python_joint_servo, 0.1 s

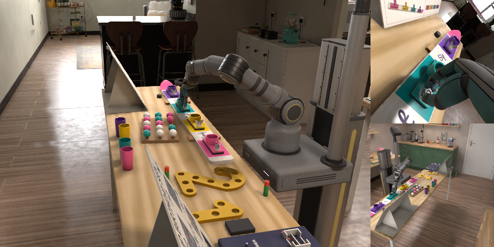R joints -3 53 -78 100 52 39 5, 331 -425 50, 1 2 -100, -1 -100 -2, 11, tips 10 28 104, 18 48 103, 4 55 105. Torso joints 428. Base. Camera 785 1143 589, -26 -89 -36, -96 27 2
arm.servo_j([-0.059, 0.922, -1.363, 1.737, 0.904, 0.684, 0.083])
arm.gripper.move(0.011)
arm.move_thumb(0.010, 0.028, 0.104)
arm.move_index(0.018, 0.048, 0.103)
arm.move_middle(0.004, 0.055, 0.105)
torso.move(0.428)
base.move(0.000, 0.000, 0.000)

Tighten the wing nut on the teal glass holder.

arm.servo_j([-0.038, 1.201, -1.503, 1.530, 0.803, 1.007, 0.703])
arm.gripper.move(0.000)
arm.move_thumb(0.015, 0.031, 0.103)
arm.move_index(0.018, 0.051, 0.104)
arm.move_middle(0.004, 0.052, 0.104)
